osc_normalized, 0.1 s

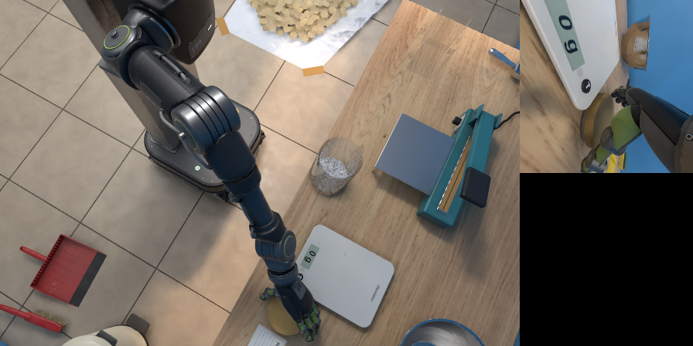R 599 -441 25, -4 -64 -77, 100 -5 0, 83, tips 16 -17 107, 25 115 100, 7 117 105, -12 117 100, -32 110 81. Camera 502 -416 981, -13 24 -96, 87 49 1

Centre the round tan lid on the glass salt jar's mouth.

[-0.001, -0.001, -0.011, 0.000, 0.000, 0.000, -1.00, 0.000, 0.000, 0.000, 0.000, 0.000, 0.000, 0.000, 0.000, 0.000, 0.000, 0.000, 0.000, 0.000, 0.000, 0.000]
